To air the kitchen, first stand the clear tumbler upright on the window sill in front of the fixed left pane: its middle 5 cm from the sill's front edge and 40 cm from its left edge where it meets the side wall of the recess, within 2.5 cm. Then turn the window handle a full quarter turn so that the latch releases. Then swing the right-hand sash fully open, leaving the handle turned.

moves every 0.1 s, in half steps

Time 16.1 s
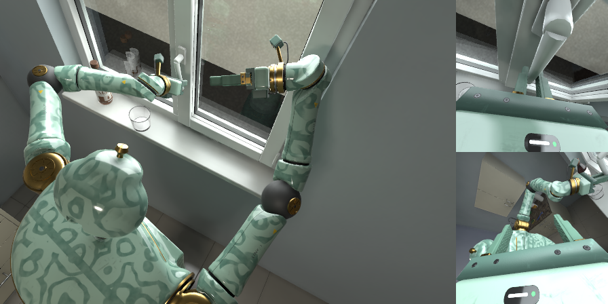C558 R510635385407534516536568563081e552662320 L485708451547555569588477458017e388677411

R504502559470524508500 L552488487476502452500
R505504557472526509496 L550484488478502452500
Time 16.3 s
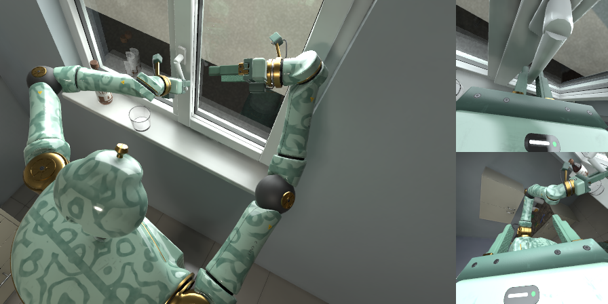C558 R509636391408533520539576552077e548659322 L488707449554553566584464460017e387678411

R506506555473526510500 L549480489478502452500e486506496
R504506554473526510495 L547476488477502450500
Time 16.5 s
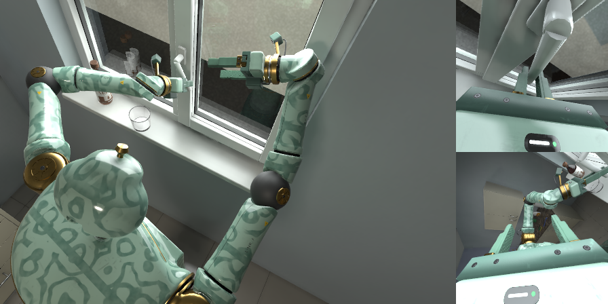C558 R509636395409533525541581543077e545658323 L490706448558551563581455462017e386679410

R503506552474528508500 L546472490479502451500
R502508549474528508495 L544470491479502451500
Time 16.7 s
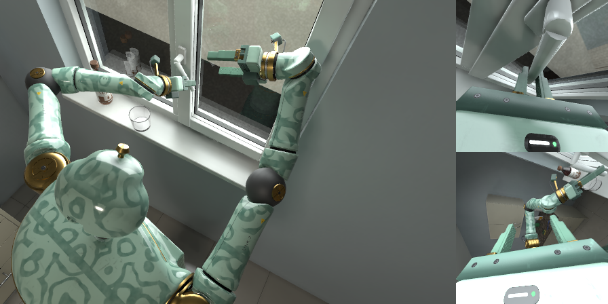C558 R508637402411533532542586528067e542656324 L493704446566546559572440466017e385679410

R503510547476528509500 L541466492479502451500
R505512546476530509496 L539464496479502451500
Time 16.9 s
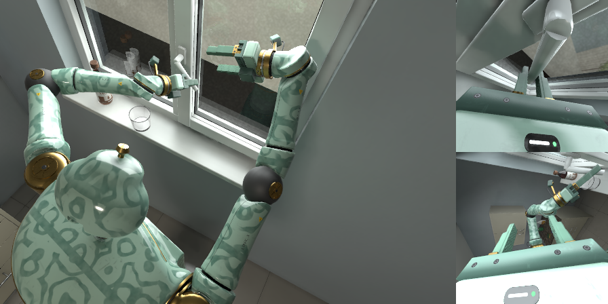C558 R507638406414533538541590516063e540656325 L495702445571541556564430470017e385681410

R504514544476530509500 L537460497479500449500
R503514541476530509495 L534458498479500449500
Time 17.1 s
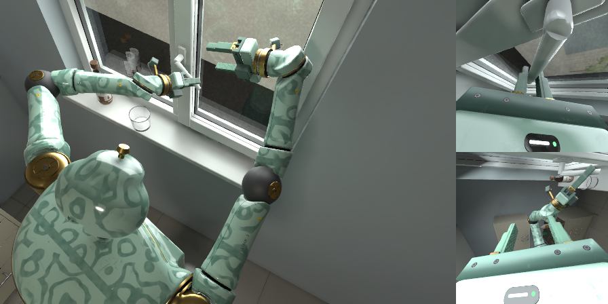C558 R507639410417534544539592503058e540657326 L497700444576536554555420475017e384682410

R503516541478532510500 L530456501479500449500
R501518540481532509496 L528454502479500449500
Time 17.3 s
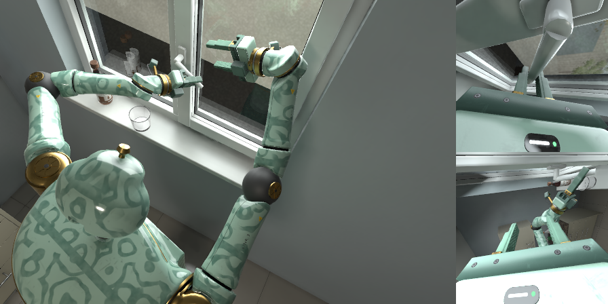C558 R507641413420535549537593494058e540659327 L499697443579531552548415479017e383683409

R502520538480532511500 L524452505479500449500
R499522535480532511495e503528508 L520450505481498450500
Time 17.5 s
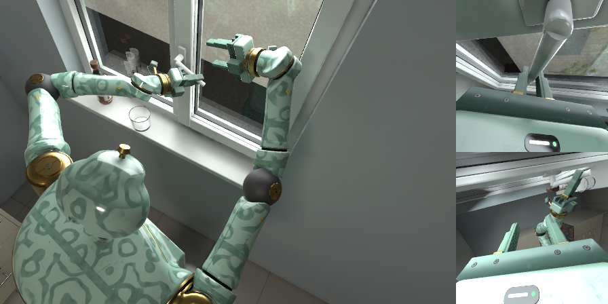C558 R506643418426537557531593480049e541662327 L501694442584523550534407486017e383685409

R500524533481532509500e500530509 L516450507481498450500
R498524532481532509500e500524504 L513448510479498449500
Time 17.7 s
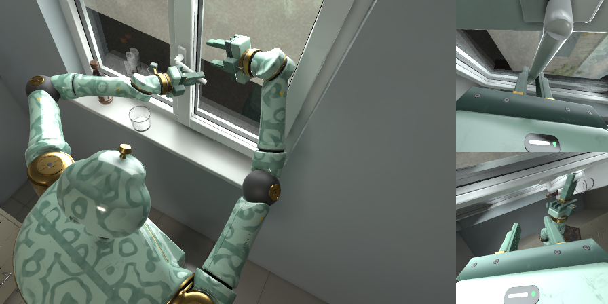C558 R506646421432539562526592470049e541665328 L502690442586515548522403492017e382687409

R498522528483530508500 L510448511480498451500
R498524523486526507500 L507450514481496454500
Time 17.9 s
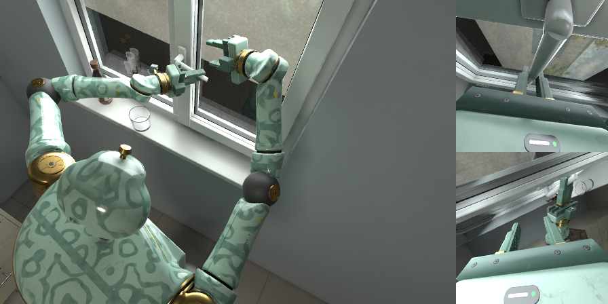C558 R506648424438541567519591463049e541667328 L502687441588508548510401498017e382689409

R499518517490518507500 L504458515485496460500
R500512513494512504500 L501466516490496469500
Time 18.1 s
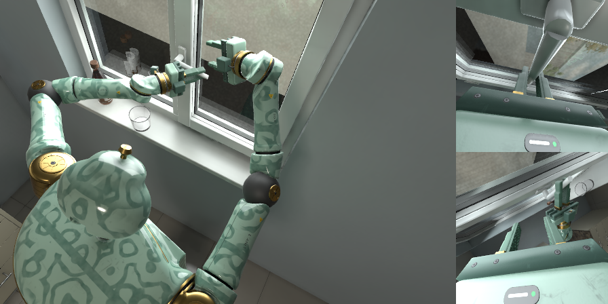C558 R505649425440542569516590459049e541668329 L502685441588504547504400501017e382691408

L501474516493496477500
hold
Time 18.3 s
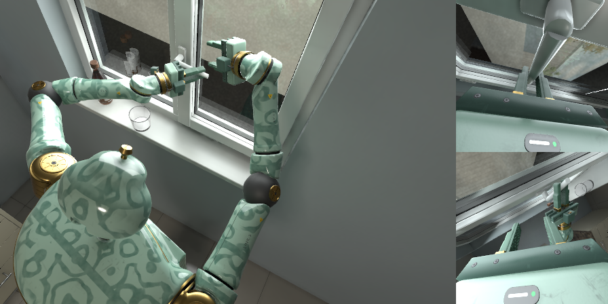C558 R506650425442542570514590458049e541668329 L502684441588502547500400503017e382692408

L501480516497496483500
hold
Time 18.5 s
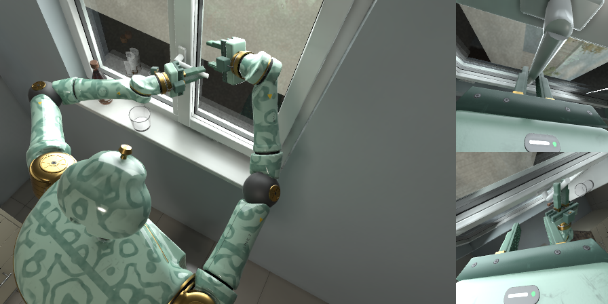C558 R505650425442542570515590458049e541668329 L502684441588501547500400503017e382692408

R500502504
R500502504500500500497 L501484516497496488529
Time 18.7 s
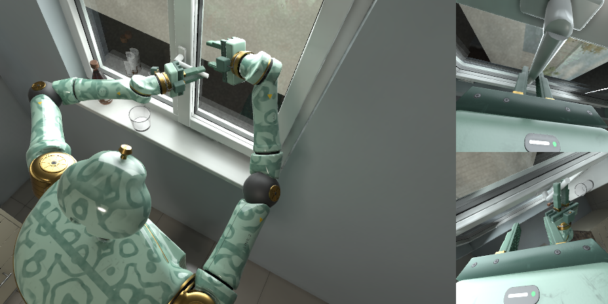C558 R505650425442542570515590458048e541668329 L502684441588501547500400503017e382692408

R499506506499504502500 L501494516501496494500
R498510510497508503500 L502506514504496502500
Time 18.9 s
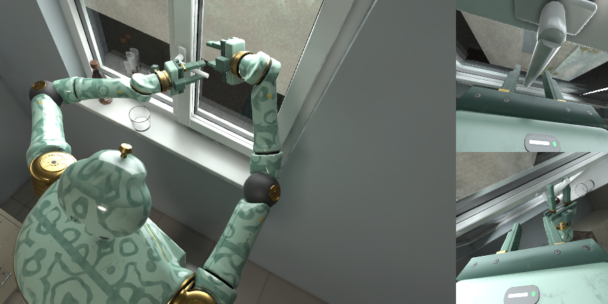C558 R505651426443542571513589457046e542669329 L502684443588500548500400502046e382692408

R498516510494514504500 L502514501503498503500
R496520505491518505500 L498502495500500500508
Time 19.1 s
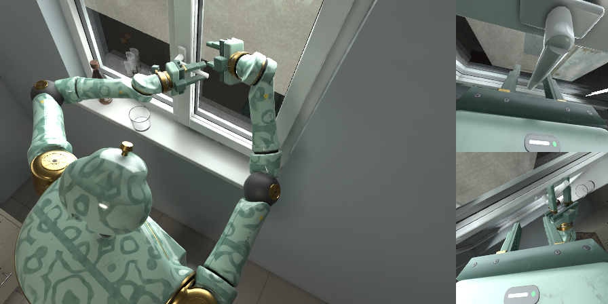C558 R505653428446543572509588454046e542670329 L503685444587502549501400501054e383692409

R494526504490524507500 L488496488
R492532507490530507500 L476496485501500498513
